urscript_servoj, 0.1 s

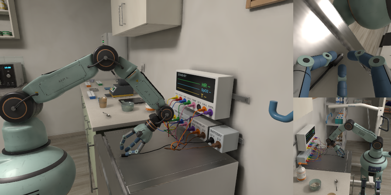R joints 101 57 84 6 86 -125, -103 -393 40, 15 71 -69, 92 16 36, 24, tips 0 -20 147, 17 10 147, -17 10 146. Torso joints 281. Base. Camera -850 -195 483, 90 -36 -24, -37 -93 0
servoj([1.7552, 1.0028, 1.4691, 0.1040, 1.5080, -2.1830])
rq_move(212)
set_thumb([0.000, -0.020, 0.147])
set_index([0.017, 0.010, 0.147])
set_middle([-0.017, 0.010, 0.146])
set_torso([0.281])
set_base([0.000, 0.000, 0.0000])

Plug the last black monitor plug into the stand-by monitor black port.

servoj([1.7471, 1.0171, 1.4687, 0.1244, 1.4866, -2.1679])
rq_move(215)
set_thumb([0.000, -0.019, 0.147])
set_index([0.016, 0.010, 0.147])
set_middle([-0.017, 0.010, 0.147])
